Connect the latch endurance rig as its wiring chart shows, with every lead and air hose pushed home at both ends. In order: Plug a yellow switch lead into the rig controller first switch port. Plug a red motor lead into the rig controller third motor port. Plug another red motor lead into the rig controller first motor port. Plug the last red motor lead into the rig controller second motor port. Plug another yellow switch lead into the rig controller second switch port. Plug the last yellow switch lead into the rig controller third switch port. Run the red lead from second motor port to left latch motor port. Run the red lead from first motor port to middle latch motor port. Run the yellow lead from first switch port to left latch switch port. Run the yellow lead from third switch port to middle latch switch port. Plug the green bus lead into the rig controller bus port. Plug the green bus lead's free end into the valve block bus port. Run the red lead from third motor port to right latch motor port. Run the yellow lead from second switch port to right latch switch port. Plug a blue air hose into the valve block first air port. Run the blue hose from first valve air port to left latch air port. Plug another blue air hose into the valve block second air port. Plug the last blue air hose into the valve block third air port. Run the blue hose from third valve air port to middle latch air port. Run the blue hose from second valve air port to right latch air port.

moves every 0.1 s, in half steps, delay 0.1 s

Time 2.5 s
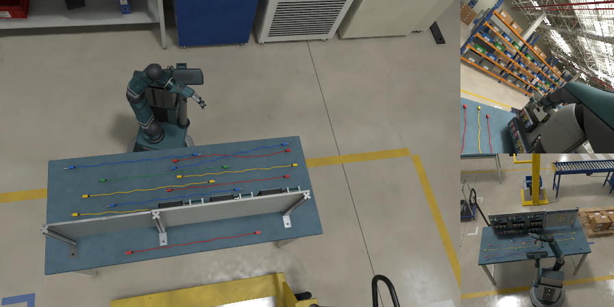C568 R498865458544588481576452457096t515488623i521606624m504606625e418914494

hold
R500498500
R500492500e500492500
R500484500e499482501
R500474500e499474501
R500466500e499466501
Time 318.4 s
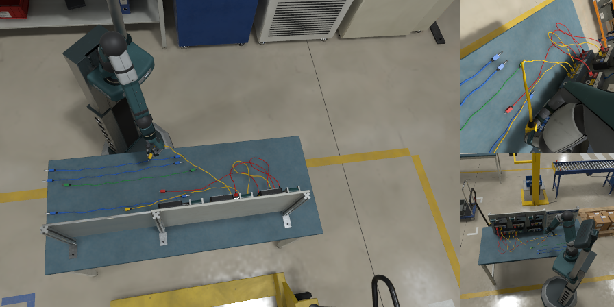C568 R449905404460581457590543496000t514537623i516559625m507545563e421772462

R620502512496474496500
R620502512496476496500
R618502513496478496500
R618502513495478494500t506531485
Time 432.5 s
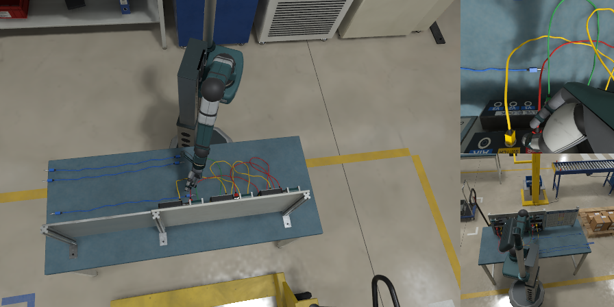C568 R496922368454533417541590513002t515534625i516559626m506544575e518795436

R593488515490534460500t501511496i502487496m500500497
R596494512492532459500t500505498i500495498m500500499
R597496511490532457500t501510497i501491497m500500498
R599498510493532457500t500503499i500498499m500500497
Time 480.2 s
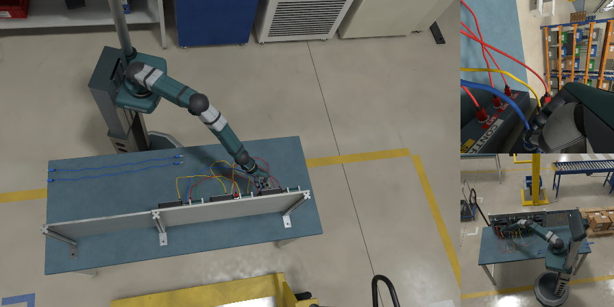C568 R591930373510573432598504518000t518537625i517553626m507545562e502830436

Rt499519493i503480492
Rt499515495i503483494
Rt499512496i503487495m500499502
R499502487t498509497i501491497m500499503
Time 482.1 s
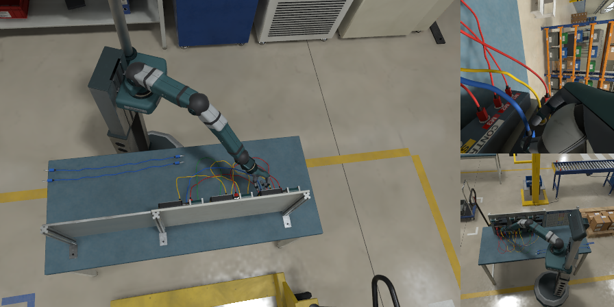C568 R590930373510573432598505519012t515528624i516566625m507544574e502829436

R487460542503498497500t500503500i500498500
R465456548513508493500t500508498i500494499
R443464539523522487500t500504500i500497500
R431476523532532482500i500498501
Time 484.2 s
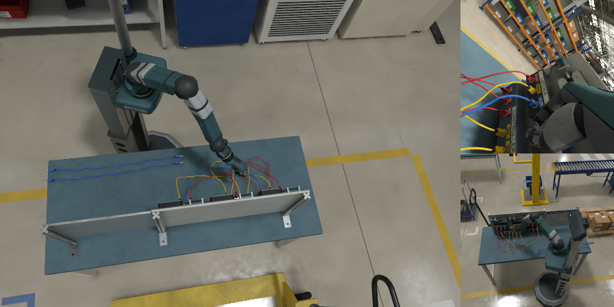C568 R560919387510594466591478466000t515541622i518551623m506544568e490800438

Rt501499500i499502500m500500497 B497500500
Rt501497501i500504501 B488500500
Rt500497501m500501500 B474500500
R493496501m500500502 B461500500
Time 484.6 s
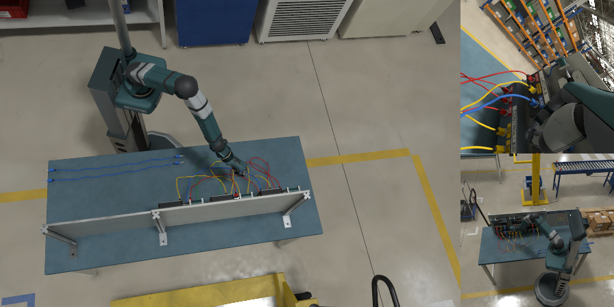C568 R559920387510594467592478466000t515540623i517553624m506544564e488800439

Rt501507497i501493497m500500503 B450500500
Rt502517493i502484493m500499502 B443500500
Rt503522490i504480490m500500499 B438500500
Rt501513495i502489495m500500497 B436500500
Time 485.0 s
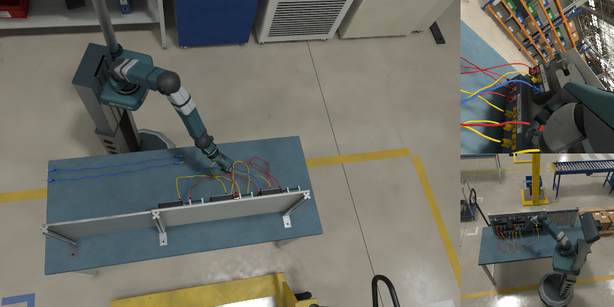C568 R539919391510594466592478466000t515541622i517551623m506544567e468800443

Rt501504498i501497499 B437500500
Rt500496501i499505502m500500497 B443500500
Rt500495501m500501499 B451500500
Rm500500501 B461500500
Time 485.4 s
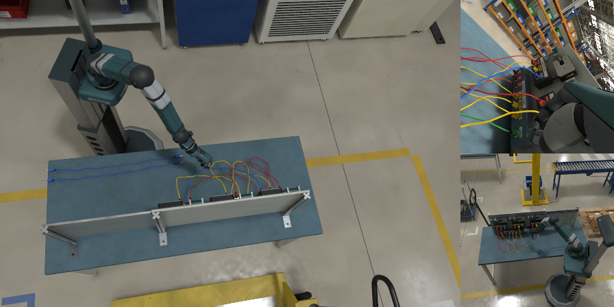C568 R513919396511594466591478467000t515540622i517552624m506544563e443800448

Rt501507497i501493497m500499504 B474500500
Rt503519493i504483492m500499503 B487500500
Rt503525488i505478487m500501500
Rt502517493i501485492m500500497
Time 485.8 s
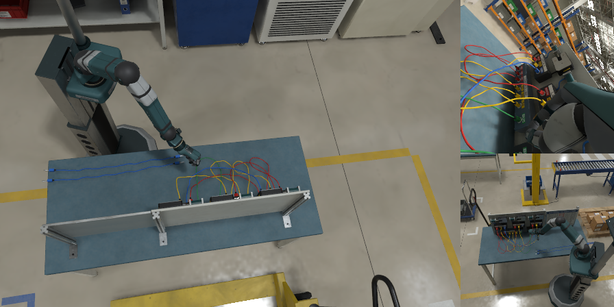C568 R501919398511594466591477466000t516542621i519551623m507544566e431800450

Rt501507497i497494497m500500497
Rt503499500i500501500m500500497
Rt502493502i500506503m500501497
Ri500506502m500501500
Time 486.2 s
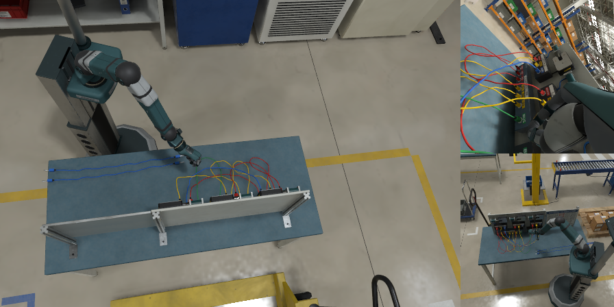C568 R501919398510594466592478466000t513543621i517553623m507544563e431800450

Rt501497501i500501501m500500504
Rt502513495i502487494m500499505
Rt504525488i505476486m500499503
Rt504525487i505477486m500500499
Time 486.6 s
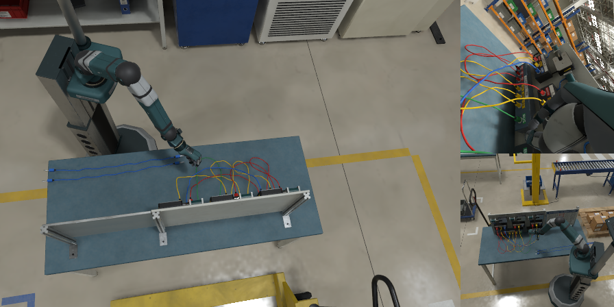C568 R502919398510594466592478467000t515541622i518553624m507544565e431800450

Rt504520490i505482490m500500497
R494502503501502499500t503512494i503489495
R468512510512514492500t503504498i502497499m500500497
R443524517520526484500t502496501i501504502m500501497
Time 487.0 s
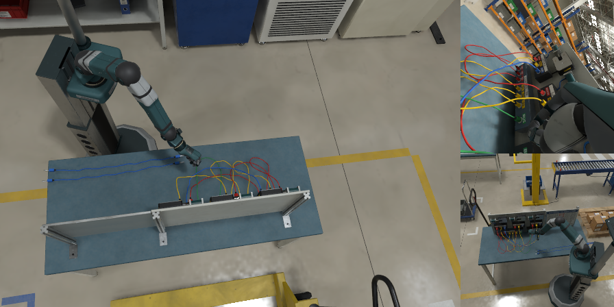C568 R501919399511594467591478466000t513544620i517552622m507544563e431800450

R428530522525532480500t501491502i498508503m500501498
R423532522528534480500t500492502i498507503m500500502
R421534524529536479500t500502499i500496499m500499505
R420536525528536477500t502519493i503480491
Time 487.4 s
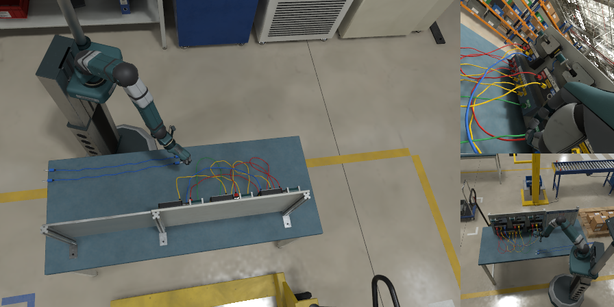C568 R488925404518596480578474443000t515537622i517559626m507545561e429800448

R420536525528536477500t504530485i506469481m500500502
R421536524528536477500t504524488i503476485m500501499
R423536522525536477500t503514493i500485492m500500497
R424536524525536477500t505505498i502493497m500500497
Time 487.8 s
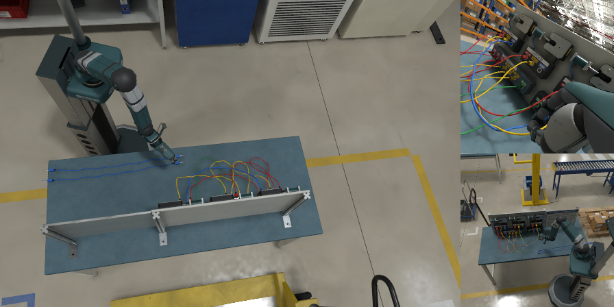C568 R472932410531595493555476420000t510547618i518549621m507545565e427803443

R425540525525538477500t506497501i502501501m500500497
R431548523525536477500t505490503i501508504m500501497
R448566515525536474500t502489503i498508504m500501500
R466580507525534474500t501492502m500500503
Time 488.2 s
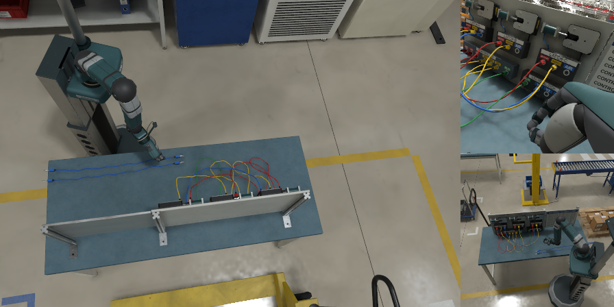C568 R457941415546589500528485405000t513543620i519553624m507545561e427812436

R477582505522530477500t502510496i502488494m500499505
R481568503518524481500t504525489i505473485
R487540504510514488500t505529487i505471482m500500501
Rt504520491i504481489m500500497
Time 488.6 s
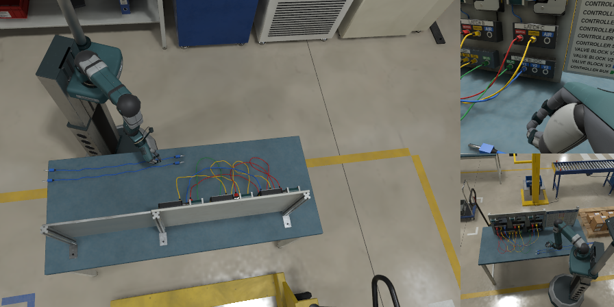C568 R452956417561579502505499400000t514543619i519550622m507544565e429831430

Rt505511495i504489494
Rt505503499i503496499m500500497
R499500499500500500500t503494502i499504502m500501497
Rt501487505i494513506m500501498
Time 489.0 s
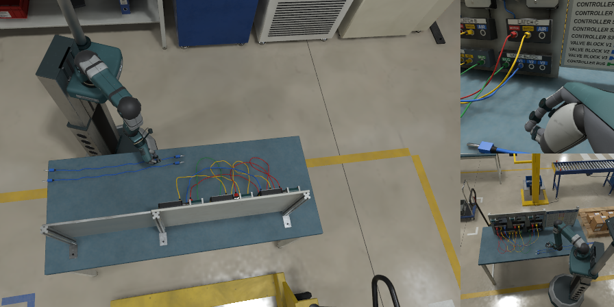C568 R452958417563578502503500400000t513548617i524546621m507544562e429834429

Rt501488504m500500502
Rt502496501i499501500m500499505
R503500500t502511496i502486494m500499505
R518512502500496500500t502510497i501489495m500499504
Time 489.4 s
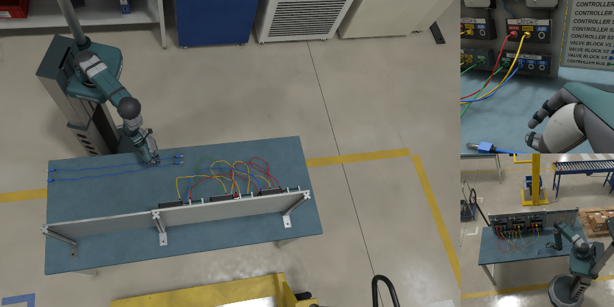C568 R451958417563578501502500400000t514536622i518557626m507545563e429834429

R542532507497490500500t501499501i499502500m500499505
R563548510496484501500t500488503i497513502m500500506
R572554513496482501500t500487503i497514503m499500506
R570554514496484498500m499500505
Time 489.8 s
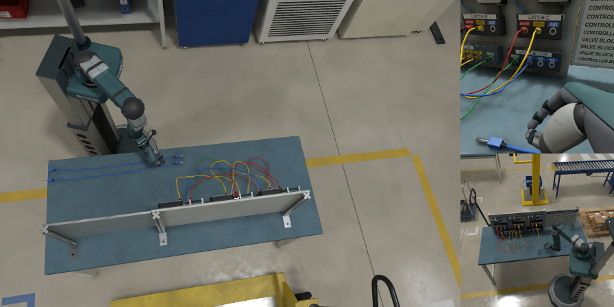C568 R459964418563578505509499400000t515538622i518555624m507543570e433839432

R563552513496486498500t500496501i498504500
R545544508497490500500m500500501
R525534504499494501500i499500500
R511522503
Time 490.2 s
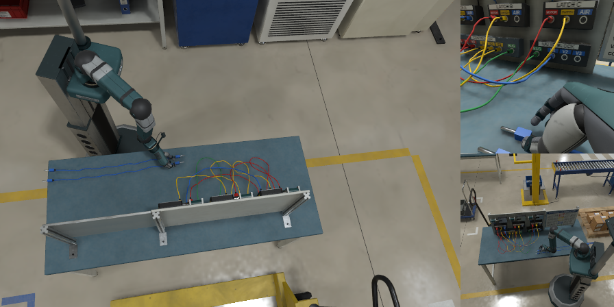C568 R472975421562578509519496402010t514529624i516565626m506543575e439850437

Rt501501500
Rt500501501
Rt499499501i500496500
Rt499502501i500493500
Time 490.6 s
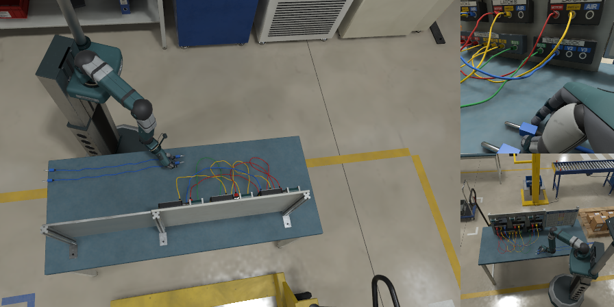C568 R474978421562578510521496402009t516530624i515565626m506543574e439852438

Rt499503500
Rt499504500i501493500
Rt499505500i501493500
Rt499502499i501495498
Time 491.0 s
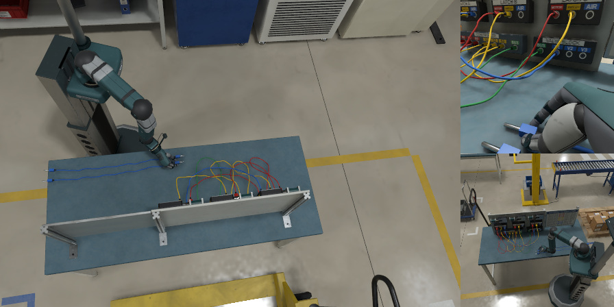C568 R474977421562578510521496402004t516532625i516559627m506543574e439852438

Rt500513496i503485494m500500498
Rt501523491i504476488m500500497
Rt502529488i505472486m500500497
R499486499m500500497
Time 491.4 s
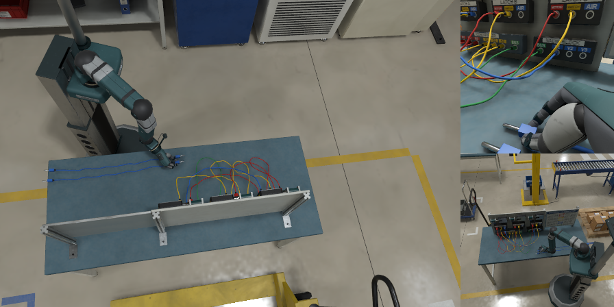C568 R474977421562578510521496402002t516532624i517555626m506544573e439852438

R499466499m500500497
R499452499t503524490i504477489m500500497
R500446500t502517495i502484494m500500497
R501460501t502513496i502487495m500500497
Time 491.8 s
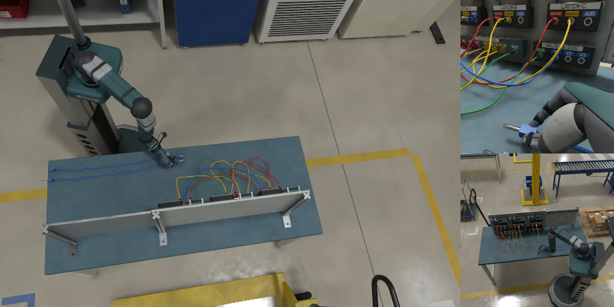C568 R474972421562578510521496402001t515533624i516555626m506544569e439846438

R503482500m500500497
Rm500500497
Rt502514496m500500497
hold
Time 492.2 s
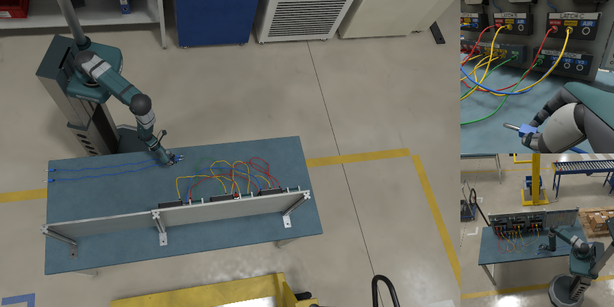C568 R474966421562578510521496402002t516533624i516556626m506544565e439841438

Rm500501498
hold
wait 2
R492500491513514493500
R487502482526528487500t503517494i503484494
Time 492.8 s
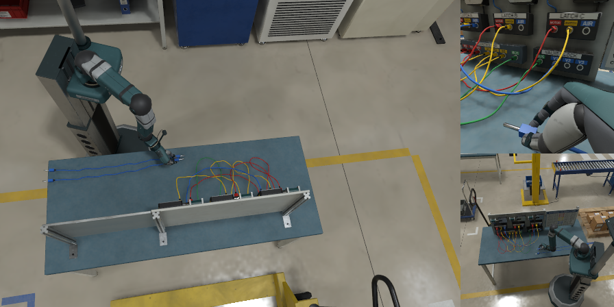C568 R474966421562577510520497402003t516532624i516556626m506545563e439841438

R484502477532534484500t503518494
R484502477532536484500i503483494
R483502475533536483500t502517494
R483502475532536484500
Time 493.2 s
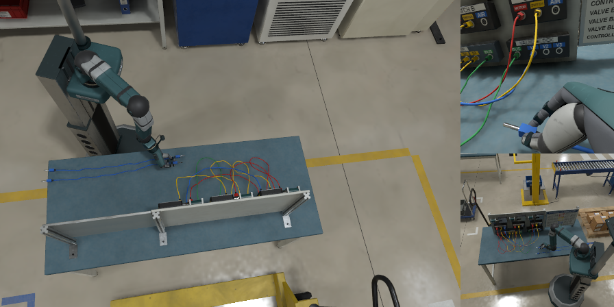C568 R471966417574567510496519402002t516533624i517556626m506545563e437840436

R483502475532536484500
R483502475532538484500
R484500474532538484500
R484500471530538486500t502518494i503480492
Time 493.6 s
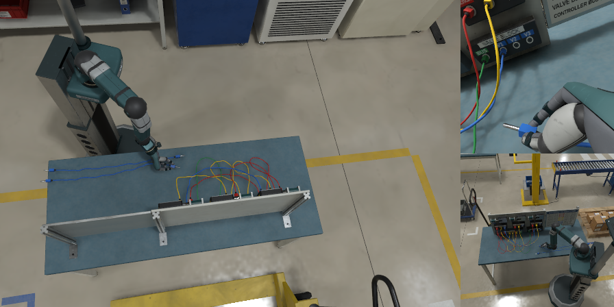C568 R468967411583556503474543413002t516534624i516557626m506545563e434840433

R484498465529538484500t502517494i503481492
R486498461527540486500t502518494i503480492
R488496454527540486500t502517494i502482492
R489494447527542486500t503520493i503479491
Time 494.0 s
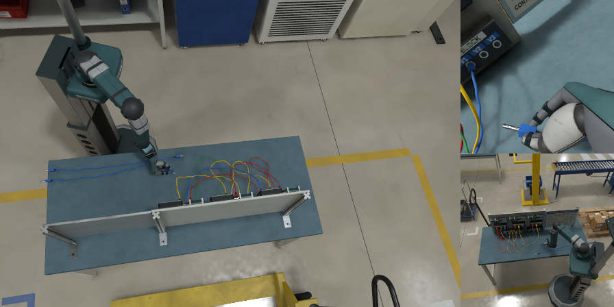C568 R466966404588546489458563435002t516533624i517556626m506545563e432837431

R493490439525542485500t503523491i504476489
R494488429525542485500t504527489i506473487
R496488422523542487500t504530487i506470484
R499486416523542487500t504533485i507467482
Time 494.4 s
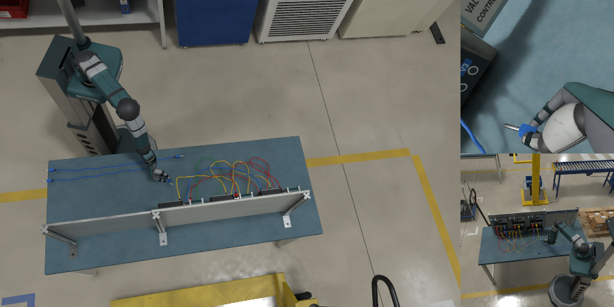C568 R465964390586540470450578462002t517534624i516556626m506545563e428834428

R506486413523542487500t505534483i508465480
R516490414523540487500
R536498426517530489500
R552506441510516493500
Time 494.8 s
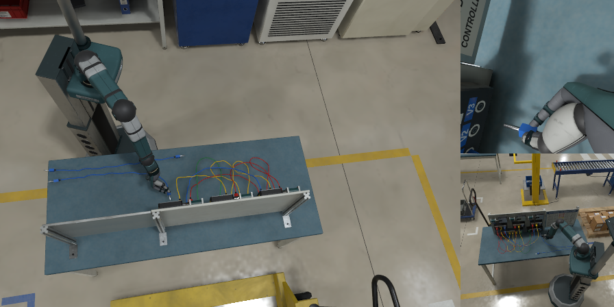C568 R467961371578538451452587491001t517534624i516556626m506545563e424833425

R557510456506506497500
R551510470
R530504483
R510500493500500500500t503531486i507468483
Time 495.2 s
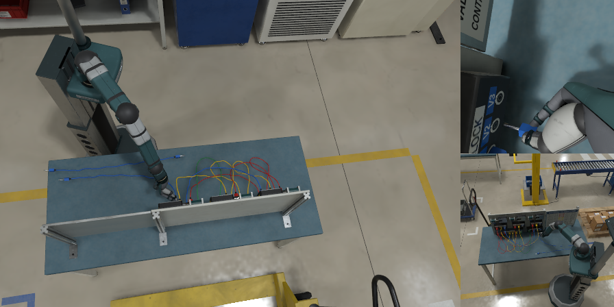C568 R478963363577539450453588496001t517534624i516556626m506545563e426840426

R500500500t502524491i505474488m500501499
Rt501516494i503481492
Rt501515495i503482493
hold
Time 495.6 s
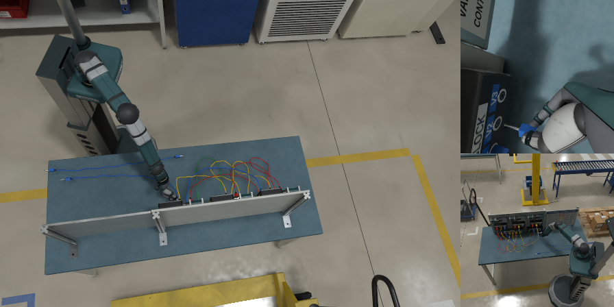C568 R478963362577539450453588497002t517534624i516556626m506546562e427841426

Rm500499501
hold
hold
hold
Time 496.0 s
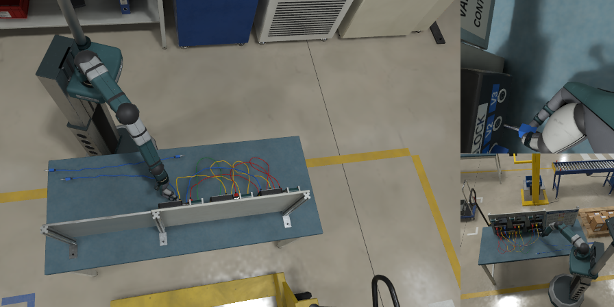C568 R478963362577539450453588496002t517533624i516556626m506545563e427841426

hold
hold
hold
R503500492499504496500
R506500483499508493500
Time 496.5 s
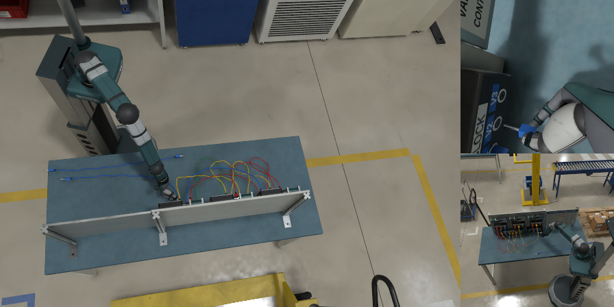C568 R478963362577539450453588496002t517533624i516556626m506545563e427841426

R505500482
R502500485
R502500490
hold
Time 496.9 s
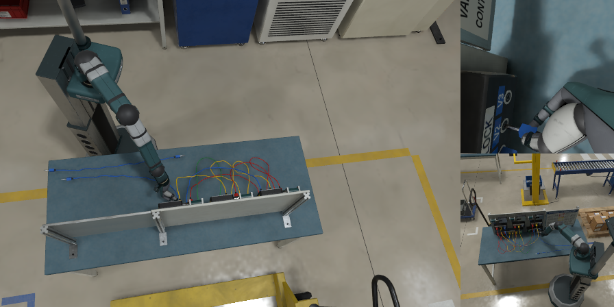C568 R479963359577536447456590498002t517533624i516556626m506545563e426843426

hold
hold
hold
R500498492
R502498485500498503500
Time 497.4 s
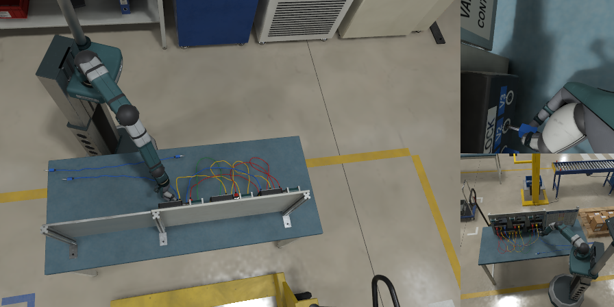C568 R480963358577536447456590497002t517533624i516556626m506545563e426844425

R502498482504500504500
R504496480506502503500t502519493i503481492
R505494485504502502500t504522492i504477490
R505498490501500501500t504525490i505474488
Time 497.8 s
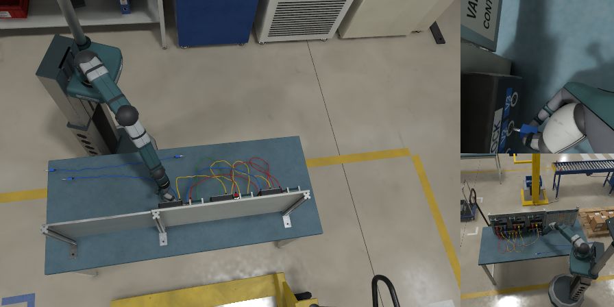C568 R480963356576539448454589499002t515533624i516556626m506545563e425845425

Rt505528488i506471486
Rt505531486i506468483
Rt506532485i507467482
R501500499t505528488i506470485
